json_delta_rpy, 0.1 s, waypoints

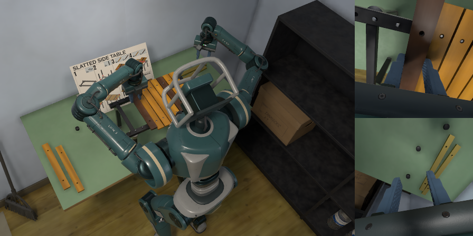R 422 -407 273, 1 0 -100, 82 58 0, 42. L 423 22 245, 0 1 -100, -15 -99 0, 31. Base. Camera -384 540 1416, 41 -42 -81, -64 -77 7

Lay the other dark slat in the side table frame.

{"right": {"position": {"x": -0.3, "y": 0.5, "z": -0.1}, "rotation": {"roll": 0.0, "pitch": 0.0, "yaw": -0.2}}, "left": {"position": {"x": -0.1, "y": 1.8, "z": -9.1}, "grip": 0.00}, "base": {"forward": 0.3, "left": 0.3, "turn_left": 0.0}}
